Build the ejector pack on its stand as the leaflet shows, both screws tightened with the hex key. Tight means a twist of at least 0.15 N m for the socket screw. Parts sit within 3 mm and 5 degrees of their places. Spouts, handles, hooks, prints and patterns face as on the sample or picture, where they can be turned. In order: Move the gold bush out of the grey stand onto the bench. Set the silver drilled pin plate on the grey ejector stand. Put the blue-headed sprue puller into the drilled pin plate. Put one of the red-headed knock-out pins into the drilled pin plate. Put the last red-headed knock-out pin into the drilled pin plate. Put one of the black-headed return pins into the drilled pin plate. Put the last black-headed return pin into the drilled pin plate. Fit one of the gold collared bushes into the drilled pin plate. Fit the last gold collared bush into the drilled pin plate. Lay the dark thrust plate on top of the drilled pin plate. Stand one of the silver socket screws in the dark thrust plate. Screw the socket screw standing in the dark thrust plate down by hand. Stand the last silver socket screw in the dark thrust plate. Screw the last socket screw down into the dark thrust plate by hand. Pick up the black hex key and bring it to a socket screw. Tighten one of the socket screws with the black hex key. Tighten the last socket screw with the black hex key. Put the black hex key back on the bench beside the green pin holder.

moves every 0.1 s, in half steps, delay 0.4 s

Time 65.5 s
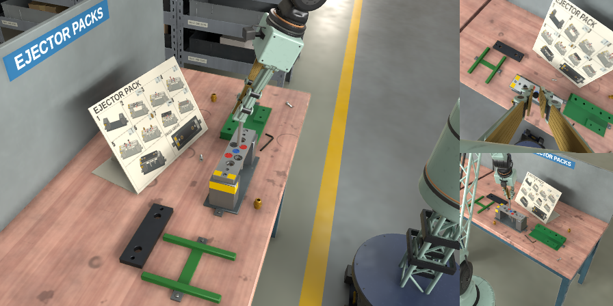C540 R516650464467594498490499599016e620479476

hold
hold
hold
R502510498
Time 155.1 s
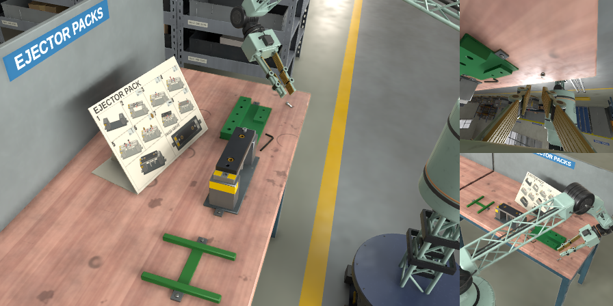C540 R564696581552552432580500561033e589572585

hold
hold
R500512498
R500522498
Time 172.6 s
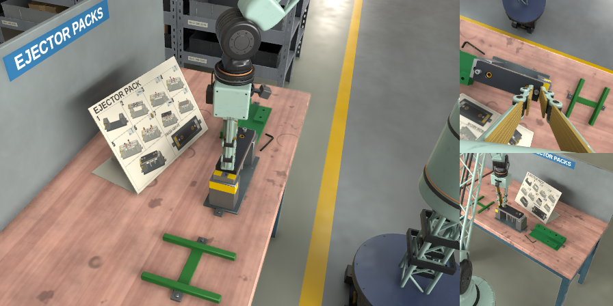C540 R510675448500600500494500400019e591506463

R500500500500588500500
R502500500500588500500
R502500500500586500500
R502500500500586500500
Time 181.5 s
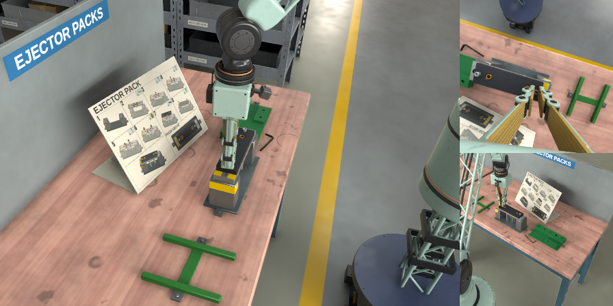C540 R510675448500600500481500402011e591506463

R500500502500586500500
R500500500500588500500
R502500500500588500500
R502500500500588500500
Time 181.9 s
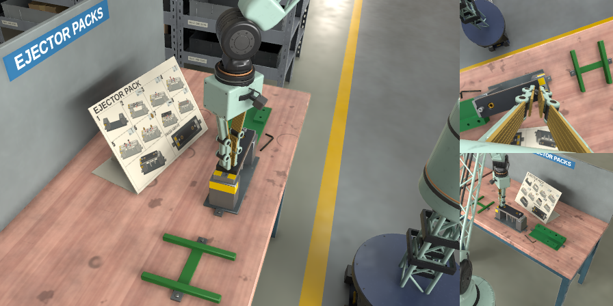C540 R510675448500600500427500432011e591506463

R502500502500586500500
R502500502500586500500
R502500502500586500500
R502500500500588500500
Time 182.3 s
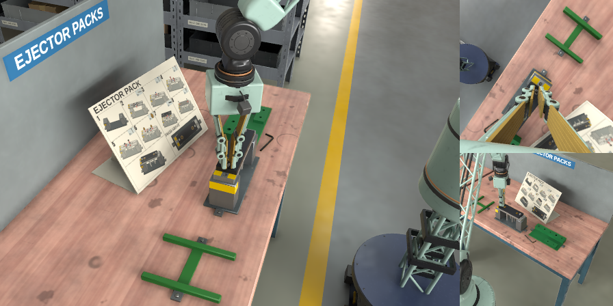C540 R510675448500600500401500488011e591506463

R502500500500588500500
R502500502500588500500
R502500502500586500500
R502500502500586500500
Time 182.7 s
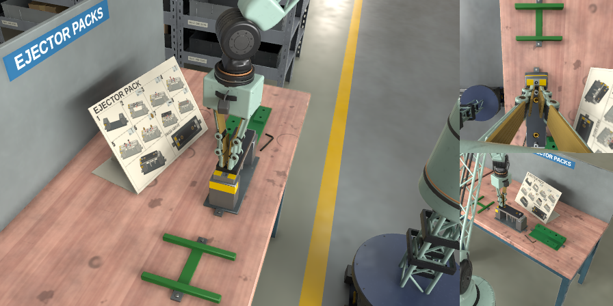C540 R510675448500600500412500548011e591506463

R502500500500586500500
R502500500500586500500
R502500500500588500500
R502500500500588500500
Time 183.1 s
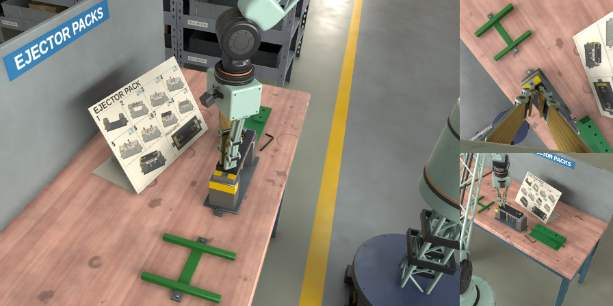C540 R510675448500600500457500590011e591506463

R502500500500588500500
R502500500500586500500
R502500500500586500500
R502500500500588500500
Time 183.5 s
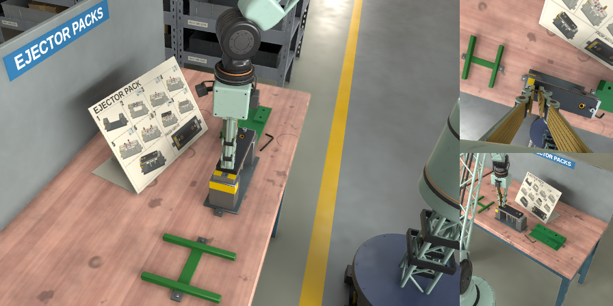C540 R510675448500600500518500598011e591506463

R502500500500588500500
R502500500500588500500
R502500500500586500500
R502500500500586500500
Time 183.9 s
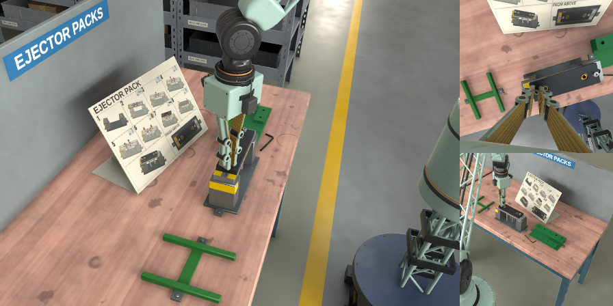C540 R510675448500600500572500570011e591506463

R502500500500588500500
R502500500500588500500
R502500500500588500500
R500500500500586500500
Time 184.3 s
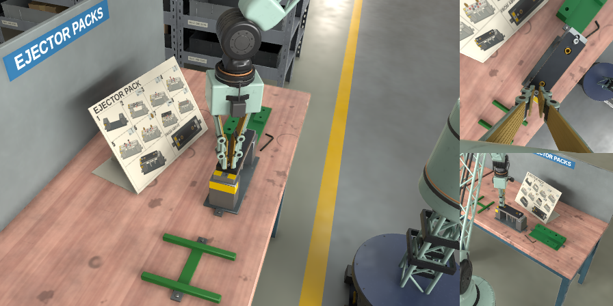C540 R510675448500600500599500515011e591506463

R500500500500586500500
R500500500500588500500
R500500500500578500500
R500500500500554500500
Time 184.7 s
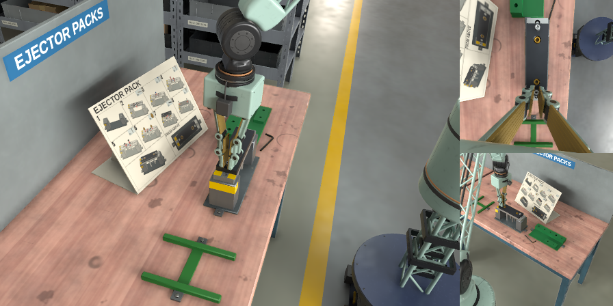C540 R510675448500600500589500454011e591506463

R500500500500532500510
R500500500500518500508
hold
R500500500500502500500
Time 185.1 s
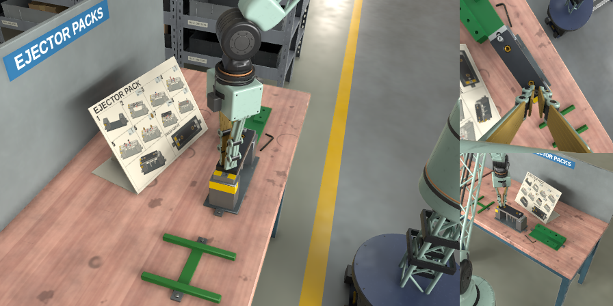C540 R510675448500600500549500413011e591506463

hold
hold
hold
hold
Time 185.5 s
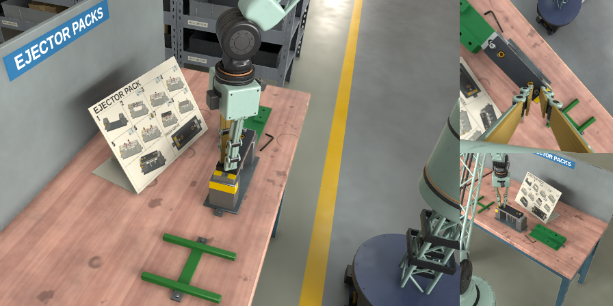C540 R510675448500600500539500408019e591506463

R500500500500466500500
R500500500500432500500
R500500500500414500500
R500500500500412500500
R500500500500412500500
R500500500500412500500
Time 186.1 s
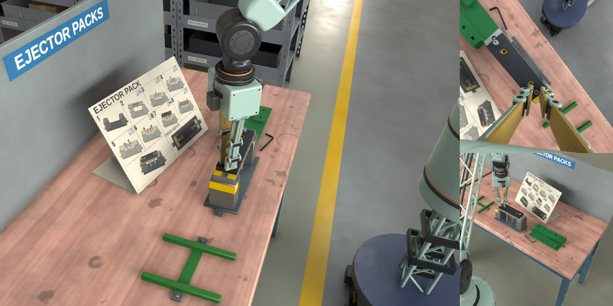C540 R510675448500600500552500415019e591506463

R500500500500414500500
R500500500500414500500
R500500500500412500500
R500500500500412500500
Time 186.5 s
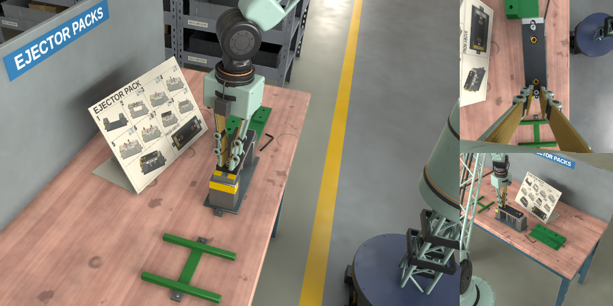C540 R510675448500600500592500462019e591506463

R500500500500414500500
R500500500500414500500
R500500500500412500500
R500500500500412500500
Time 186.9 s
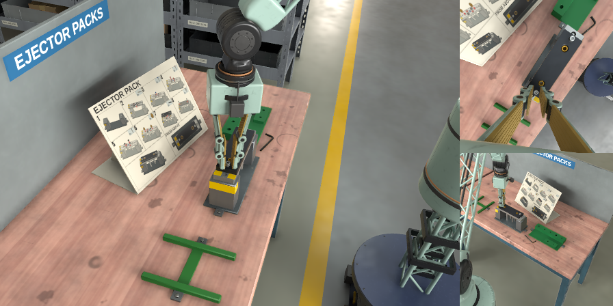C540 R510675448500600500597500523019e591506463

R500500500500414500500
R500500500502414500500
R500500500502414500500
R500500500500412500500
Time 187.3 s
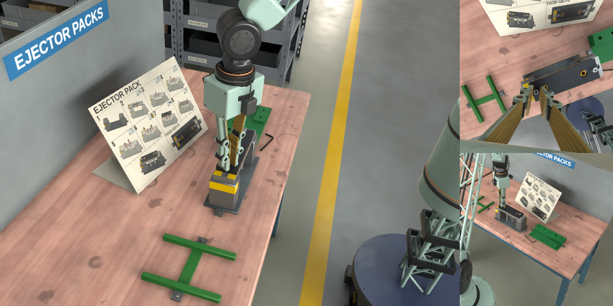C540 R510675448500600500571500570019e591506463

R500500500500412500500
R500500500500412500500
R500498500500414500500
R500500502500414500500
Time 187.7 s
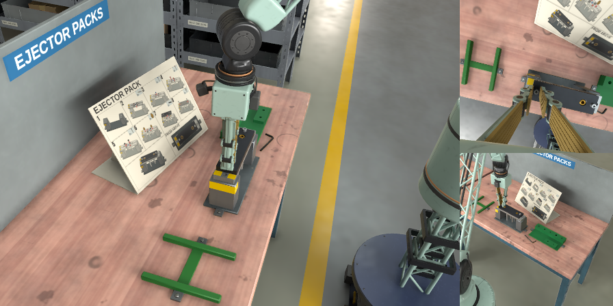C540 R510675448500600500509500600019e591506463

R500500500500414500500
R500500498500414500500
R500498500500412500500
R500500500500412500500
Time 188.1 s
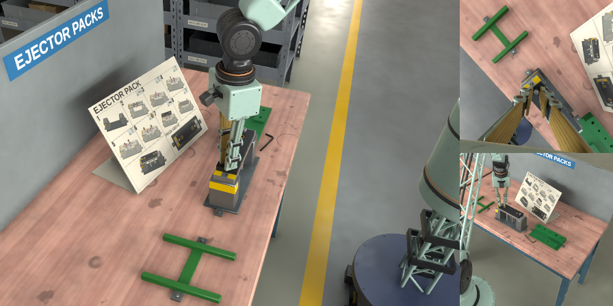C540 R510675448500600500449500586019e591506463

R500500500500414500500
R500500500502414500500
R500500500502412500500
R500500500500414500500
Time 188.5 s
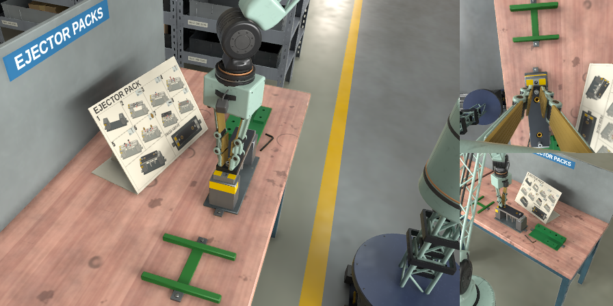C540 R510675448500600500408500540019e591506463

R500500500500414500500
R500500502500414500500
R500500500500412500500
R500500500500412500500
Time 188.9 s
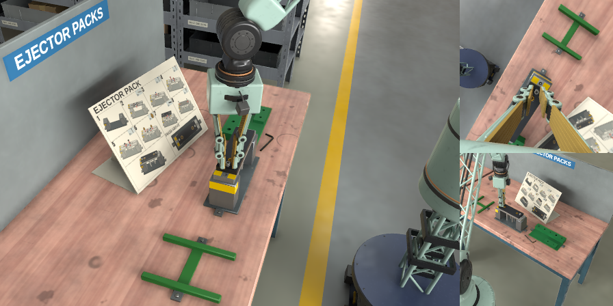C540 R510675448500600500402500479019e591506463

R500498500500414500500
R500500500500414500500
R500500500500420500500
R500500500500440500500
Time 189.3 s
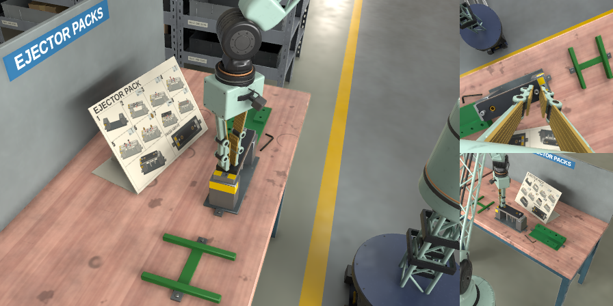C540 R510675448500600500433500426019e591506463

R500500500500462500481
R500500500500480500500
R500500500500502500500
R500500500500538500500
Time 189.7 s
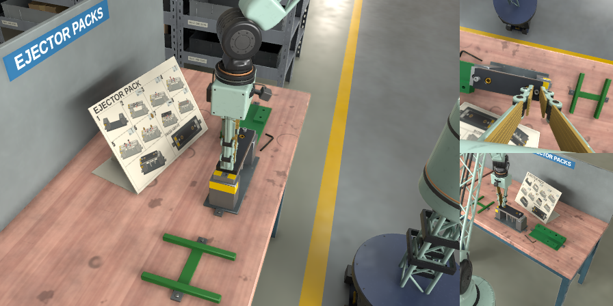C540 R510675448500600500485500401019e591506463

R500500500500570500500
R500500500500586500500
R500500500500588500500
R500500500500588500500
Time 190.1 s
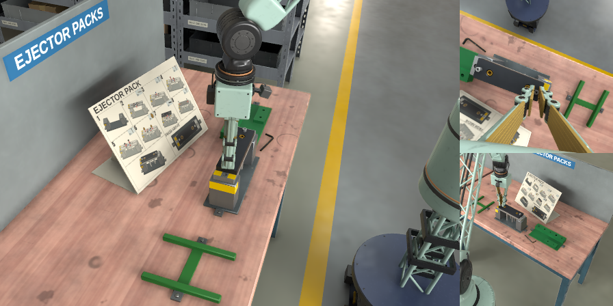C540 R510675448500600500493500400012e591506463

R500500500500588500500
R500500502500586500500
R500500502500586500500
R500500502500588500500
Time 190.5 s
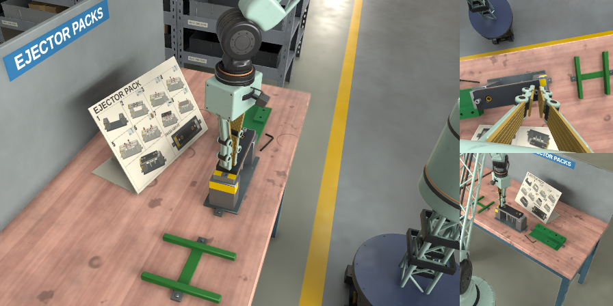C540 R510675448500600500438500421011e591506463

R502500502500588500500
R502500502500588500500
R502500502500588500500
R502500502500586500500
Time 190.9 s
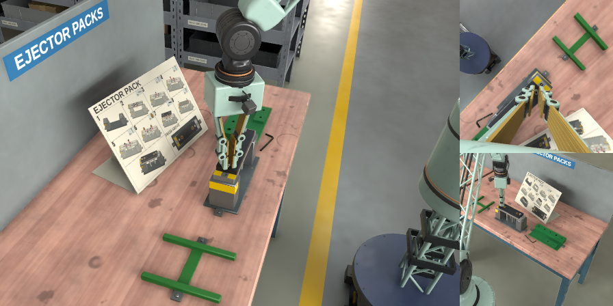C540 R510675448500600500404500472011e591506463

R502500502500586500500
R502500502500588500500
R502500502500588500500
R502500502500586500500
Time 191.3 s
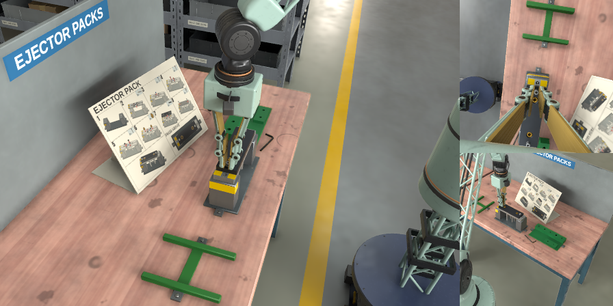C540 R510675448500600500406500534011e591506463

R502500502500586500500
R502500502500588500500
R502500502500588500500
R502500500500588500500
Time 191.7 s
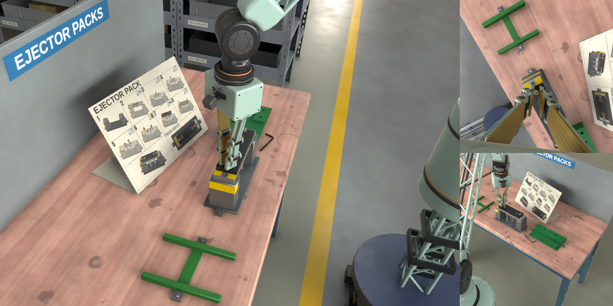C540 R510675448500600500437500578011e591506463

R502500500500586500500
R502500500500588500500
R502500500500588500500
R502500500500588500500
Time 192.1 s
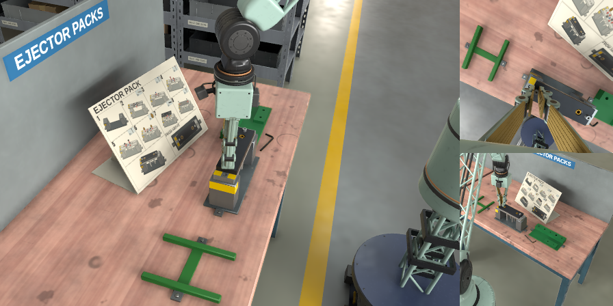C540 R510675448500600500503500600011e591506463

R502500500502586500500
R502500500502586500500
R502500500500588500500
R502500500500586500500
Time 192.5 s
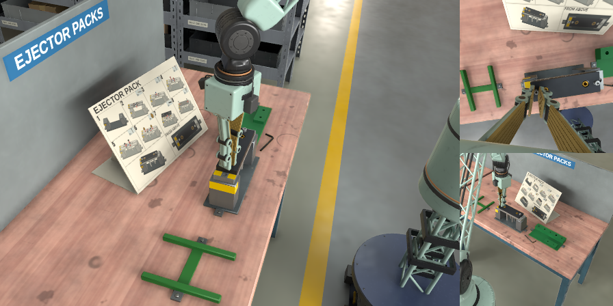C540 R510675448500600500561500579011e591506464

R502500500500586500500
R502500500500588500500
R500500500500588500500
R500500500500586500500
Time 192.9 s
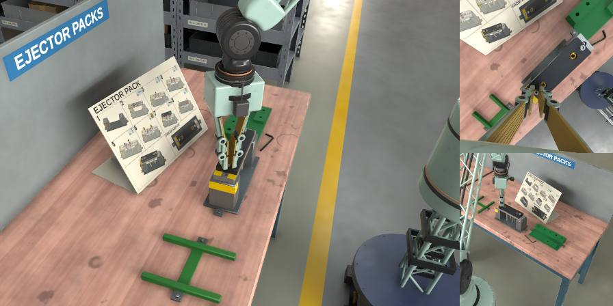C540 R510675448500600500596500529011e591506464

R500500500500586500500
R500500500500588500500
R500500500500588500500
R500500500500576500500
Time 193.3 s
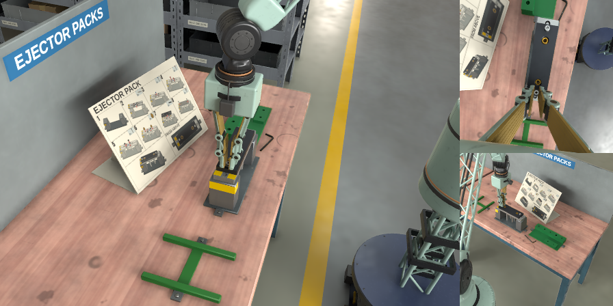C540 R510675448500600500595500467011e591506463

R500500500500554500500
R500500500500532500510
R500500500500518500508
R500500500500508500500
